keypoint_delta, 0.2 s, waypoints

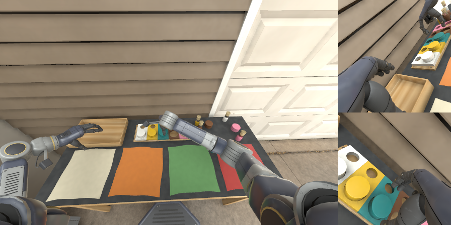R -37 581 426, -1 100 1, -17 -1 98, 70, tips 15 4 124, 24 89 126, 6 89 126, -10 41 66, -21 39 59. L -401 520 312, 26 91 33, -56 42 -72, 96, tips 15 12 123, 21 -106 124, 4 -106 125, -13 -107 122, -28 -104 102. Base. Camera 673, 0 72 70, 100 0 0

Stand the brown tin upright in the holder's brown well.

R526469508500499504504499496t500500500i500501500m500500500r500500500l499500500 L500500500 B500500500
